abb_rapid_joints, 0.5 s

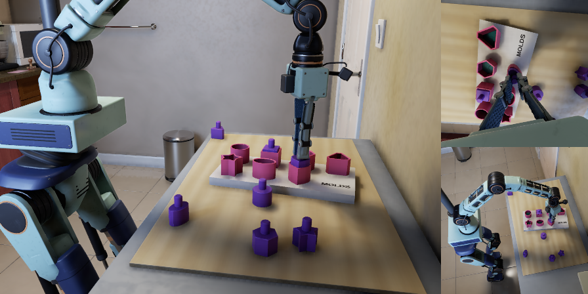R joints 1 43 -4 81 3 57 -25, 609 -29 969, -1 0 -100, 34 -94 0, 15. Torso joints 399. Base. Camera 592 -857 1251, -19 93 -33, 98 20 -1
MoveAbsJ [0.5,43.0,-3.6,80.7,2.8,56.7,-24.9], vmax, fine, tool0;
g_MoveTo 14.5;
Set_torso [398.8];
Set_base [0.0,0.0,0.0];

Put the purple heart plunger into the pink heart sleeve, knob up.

MoveAbsJ [0.6,43.7,-3.5,81.1,2.8,55.5,-24.9], vmax, fine, tool0;
g_MoveTo 0.0;
Set_base [-0.1,0.0,0.0];
